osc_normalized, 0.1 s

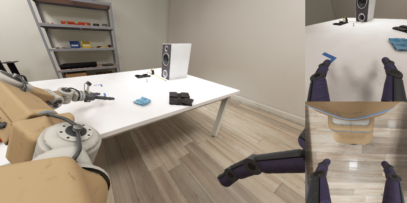R 316 44 186, -16 0 -99, 0 100 0, 126, tips 0 -74 146, 0 74 147. L 209 852 42, 80 46 -37, 50 -87 0, 126, tips 0 74 146, 0 -74 146. Camera 177 84 361, 41 79 -46, 89 -46 0

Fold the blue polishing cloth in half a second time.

done
